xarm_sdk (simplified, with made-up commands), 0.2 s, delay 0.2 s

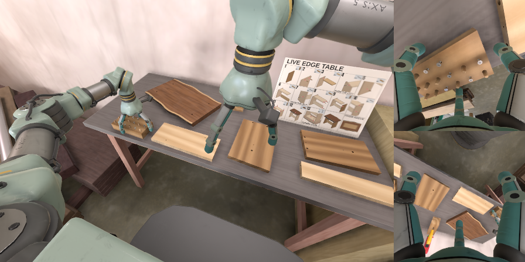R 381 45 1166, 0 0 -100, 0 100 0, 142, tips 0 -82 147, 71 41 147, -71 41 147. L 530 508 896, 0 0 -100, -3 -100 0, 132, tips 0 74 146, 64 -37 147, -64 -37 147. Base. Head 21 45. Camera 102 33 1431, 65 26 -71, 36 -93 0
right.set_servo_cartesian([380.7, 44.9, 1166.3, -179.9, -0.2, 179.9])
right.set_gripper_position(850)
right.move_thumb(0.0, -81.8, 146.7)
right.move_index(70.7, 40.8, 146.7)
right.move_middle(-70.7, 40.8, 146.7)
left.set_servo_cartesian([530.0, 507.6, 895.7, -180.0, 0.1, -1.8])
left.set_gripper_position(788)
left.move_thumb(0.0, 74.0, 146.5)
left.move_index(63.8, -37.1, 146.7)
left.move_middle(-63.8, -37.1, 146.7)
base.move(0.0, 0.0, 0.0)
head.move(21.4, 45.1)

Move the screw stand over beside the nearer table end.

right.set_servo_cartesian([380.6, 44.9, 1166.4, -180.0, -0.2, 179.9])
left.set_servo_cartesian([529.5, 508.0, 886.8, -179.9, 0.1, -1.8])
left.move_thumb(0.0, 74.5, 147.1)
left.move_index(63.6, -37.2, 146.7)
left.move_middle(-63.6, -37.2, 146.7)
base.move(-0.1, 0.0, 0.0)
